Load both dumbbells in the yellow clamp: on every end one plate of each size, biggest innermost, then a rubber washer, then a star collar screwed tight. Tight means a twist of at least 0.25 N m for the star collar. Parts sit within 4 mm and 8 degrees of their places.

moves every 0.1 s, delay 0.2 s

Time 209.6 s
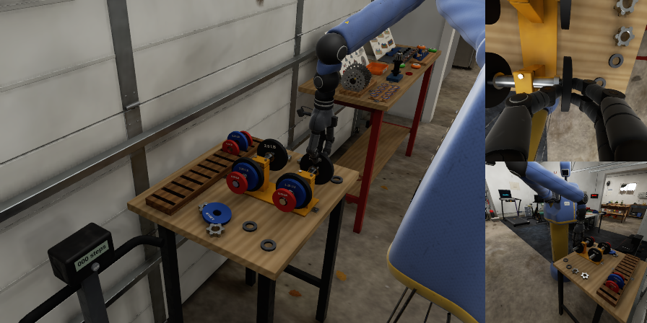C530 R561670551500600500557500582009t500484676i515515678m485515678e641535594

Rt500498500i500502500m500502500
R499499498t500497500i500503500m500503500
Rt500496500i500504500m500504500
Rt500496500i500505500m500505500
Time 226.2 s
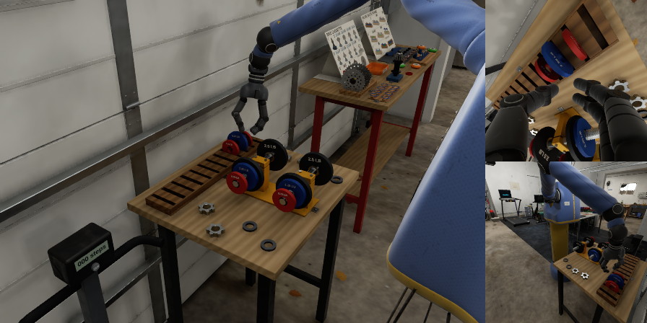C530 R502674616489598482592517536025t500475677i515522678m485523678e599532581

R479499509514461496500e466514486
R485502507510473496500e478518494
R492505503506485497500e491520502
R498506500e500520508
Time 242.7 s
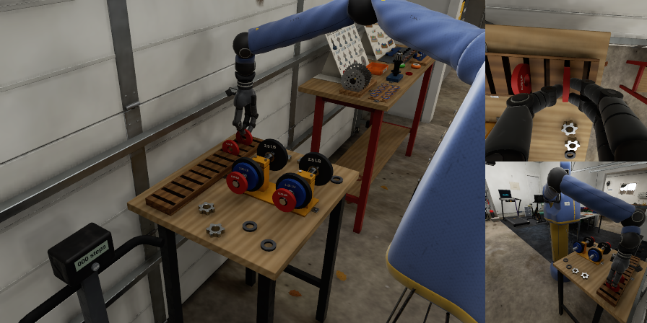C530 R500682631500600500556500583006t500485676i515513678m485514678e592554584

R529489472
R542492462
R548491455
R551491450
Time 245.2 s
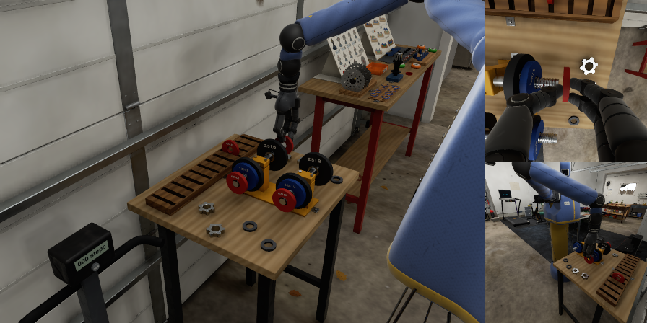C530 R537671591500600500556500583006t500485676i515513678m485514678e632539594

R493501487t500515493i500487494m500488495
R495500491t500505498i500495498m500496498
R497499495t500499500i500501500m500501500
Rt500498500i500502500m500502500
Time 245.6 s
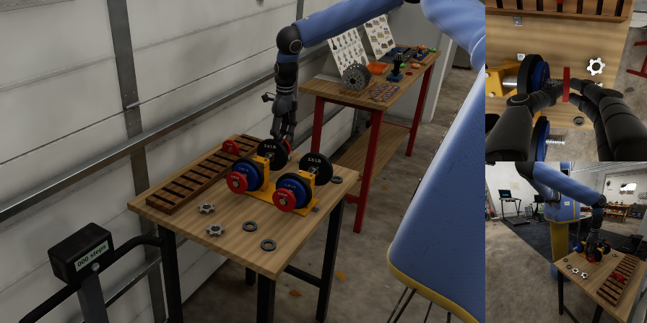C530 R534672587500600500556500583007t500485676i515514678m485514678e629539593

Rt500497500i500503500m500503500
Rt500496500i500504500m500504500
Rt500496500
Rt500496500
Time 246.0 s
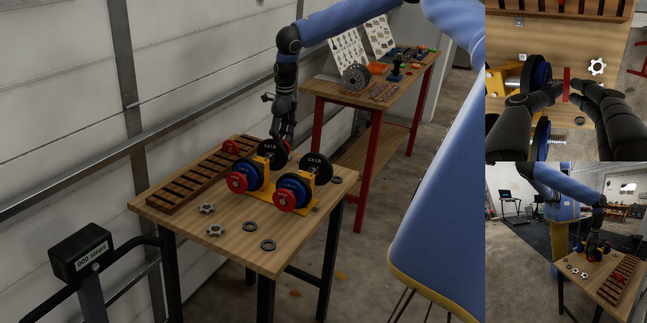C530 R533672586500600500556500583012t500482676i515517678m485517678e628539593

Rt500495500
R499499498
R499491497t500495501
R499483498
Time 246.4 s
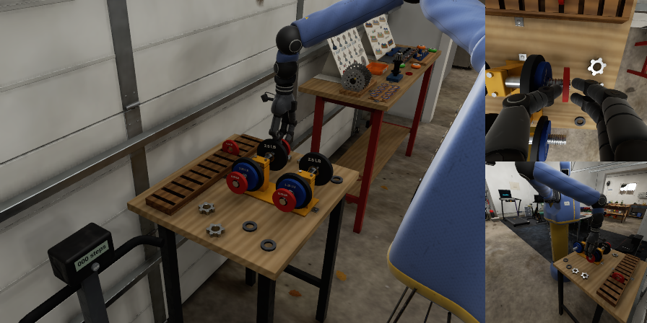C530 R533672587500600500556501583016t500480675i515519679m485519678e629539593

R494483502t500498501i500501500
R487489508t500498501i500504500m500503500e504498500
R473495517t500499500e490501498
R460499526i500503499m500503500
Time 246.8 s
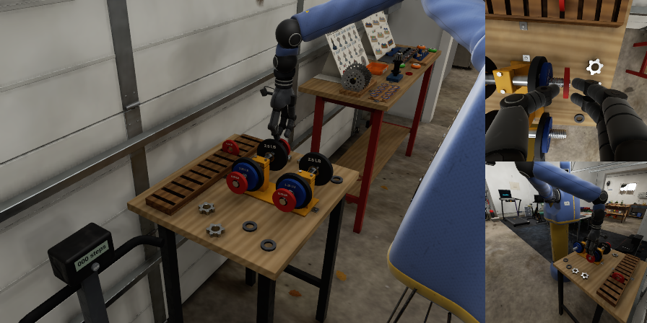C530 R531666588500600500556500583021t500476677i515520679m485520678e627536592

R449506528
R444514527
R442520525
R444522523
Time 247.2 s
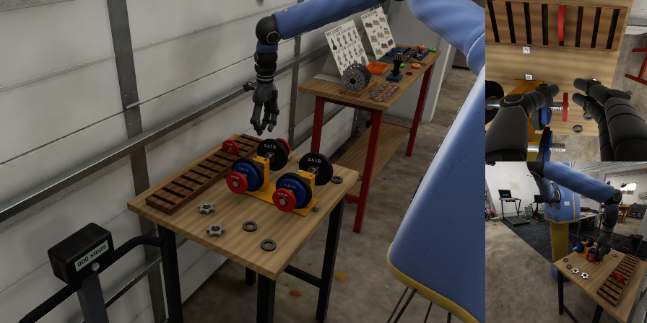C530 R515667598500600499556501583024t500476676i515523678m485523678e615537589

R449520521
R458518518
R473515512
R486512505502500501500
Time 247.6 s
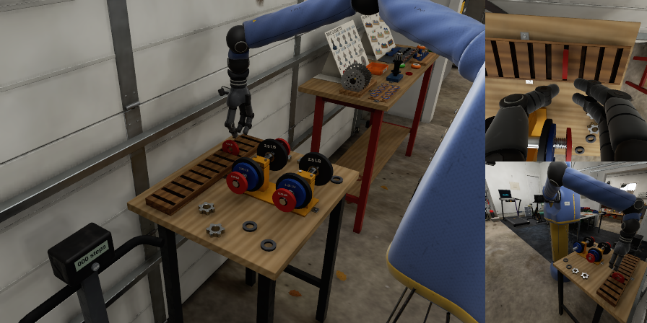C530 R491676609501600498556501583025t500476676i515523678m485523678e587549580

R495507502
R499504500
hold
hold
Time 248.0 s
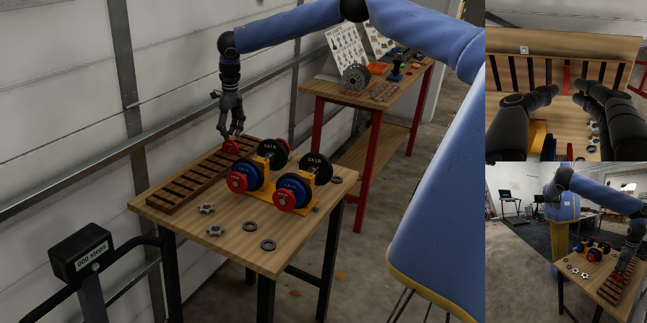C530 R487679611500600500556500583025t500476676i515523678m485523678e583552579

R500501498
hold
hold
hold
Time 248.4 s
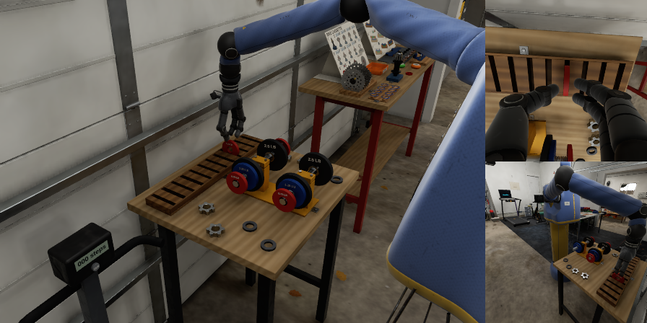C530 R487680611500600500556500583025t500476676i515523678m485523678e583552579

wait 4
R500507498
R500513498
R500516498
R500513499t500503500i500497500m500495500
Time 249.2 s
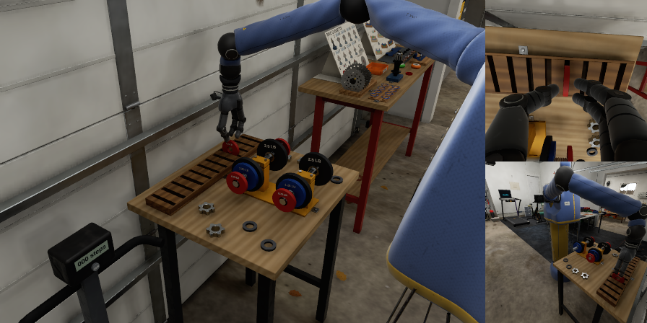C530 R487682611500600500556500583025t500476676i515523678m485523678e583554579

R500509498t500504500i500496500
R500505498t500504500i500496500m500495500
Rt500504500i500496500m500495500
Rt500504500i500496500m500495500
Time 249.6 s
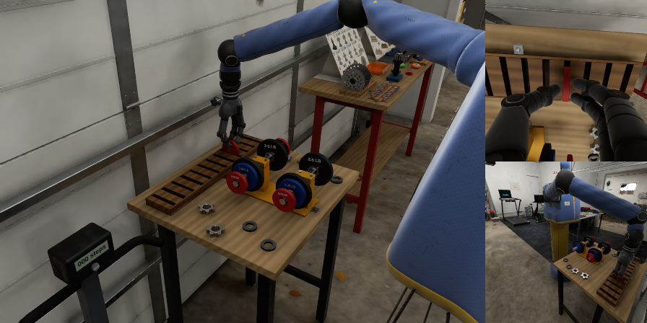C530 R487687611500600500556500583017t500479676i515520678m485518678e582556579

Rt500504500i500496500m500495500
Rt500504500i500496500m500494499
Rt500499500i500496500m500499499
Ri500496500
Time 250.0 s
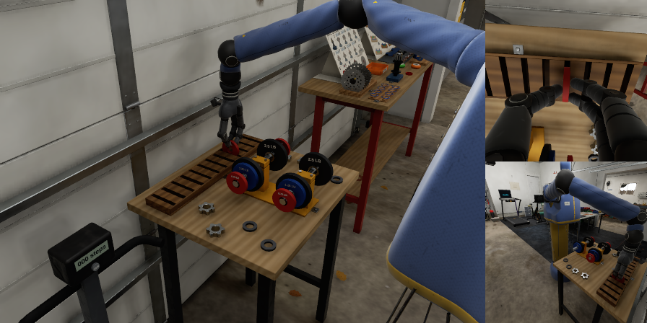C530 R487687611500600500556500583010t500483676i515516678m485515679e582557579

Rt500505498i500498499m500495498
Rt500514495i500494497m500490497
R500498498t500521491i500488494m500484494
R500489498t500521490i500486494m500483493
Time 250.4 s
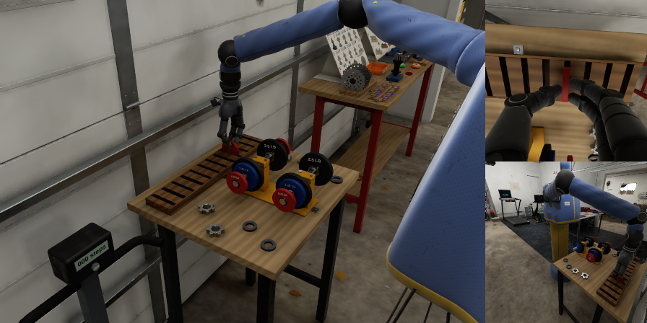C530 R487687611500600500556500583008t500484676i515514678m485514678e582557579

R500479498i500485494
R502475498
R506478498t500519491
R517484495m500483493
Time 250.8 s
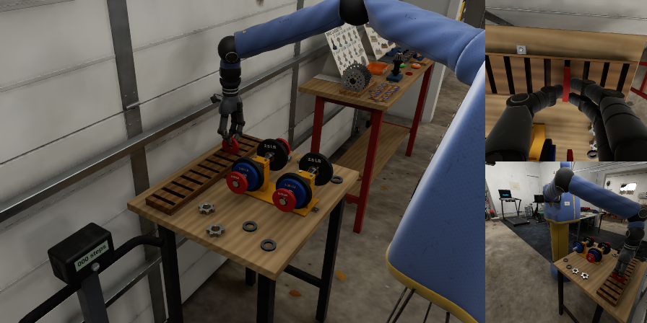C530 R487682611500600500556500583006t500485676i515514677m485513678e583554579

R530489492
R546490490e553487524
R557489488
R561487488
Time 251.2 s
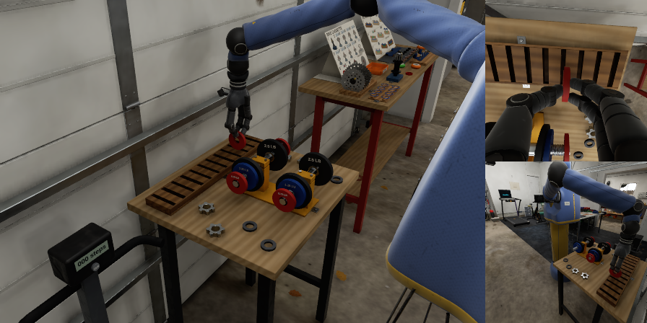C530 R499675609500600501556499583006t500485676i515514678m485513678e597546585

R563488487
R562490486
R561490484
R559493477e566497512
